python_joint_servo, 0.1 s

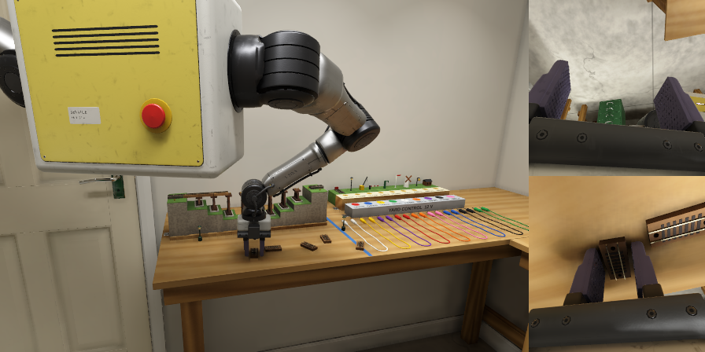R joints 73 27 -127 114 -127 58 -88, 331 -117 14, 0 0 -100, 18 -98 0, 32. L joints 16 125 11 116 133 -98 28, 302 410 602, 0 0 -100, 0 -100 0, 94. Torso joints 652. Base. Camera -502 -285 444, 96 16 -24, 16 -99 0
right.servo_j([1.280, 0.478, -2.221, 1.989, -2.215, 1.019, -1.532])
right.gripper.move(0.032)
left.servo_j([0.280, 2.180, 0.195, 2.027, 2.328, -1.709, 0.483])
left.gripper.move(0.094)
torso.move(0.652)
base.move(0.000, 0.000, 0.000)

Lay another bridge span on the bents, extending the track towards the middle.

right.servo_j([1.281, 0.479, -2.220, 1.990, -2.215, 1.019, -1.532])
right.gripper.move(0.001)
